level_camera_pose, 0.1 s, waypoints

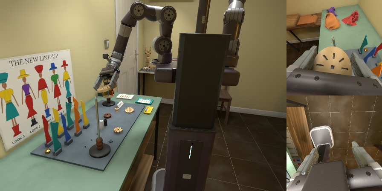R 602 271 1254, 0 100 0, 100 0 -10, 94. L -196 272 842, -21 55 -81, -87 27 41, 91. Base. Camera 621, 1 35 94, 100 -2 0
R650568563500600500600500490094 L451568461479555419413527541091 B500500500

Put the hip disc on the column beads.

R650568564 L450567459479555419408517535081 B500499500
